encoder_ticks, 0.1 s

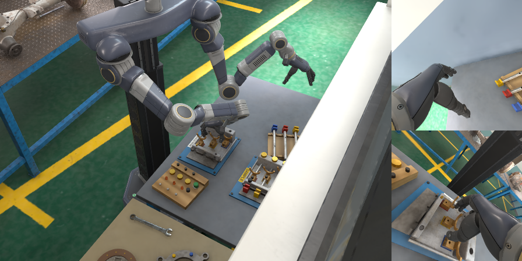R joints -20 67 -101 57 108 -89 -125, 267 100 68, -1 1 -100, -94 -35 0, 64, tips 15 7 124, 23 87 126, 6 86 126, -10 40 66, -22 40 59. L joints 34 25 21 110 -4 -97 -10, 361 521 222, 0 0 -100, -67 -74 0, 96, tips 15 12 123, 21 -106 124, 4 -106 125, -13 -107 122, -28 -104 102. Torso joints 620. Base. Camera 1199 -712 1358, -56 43 -71, 62 78 -2
1818,2813,902,2698,3275,1039,622,64,15,7,124,23,87,126,6,86,126,-10,40,66,-22,40,59,2430,2332,2285,3305,2002,945,1939,96,15,12,123,21,-106,124,4,-106,125,-13,-107,122,-28,-104,102,620,0,0,2048

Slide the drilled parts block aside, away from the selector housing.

1845,2830,916,2739,3280,1028,659,53,15,15,124,23,80,126,6,78,126,-10,40,65,-21,39,60,2430,2332,2285,3305,2001,944,1940,96,15,12,123,21,-106,124,4,-106,125,-13,-107,122,-28,-104,102,620,0,0,2048
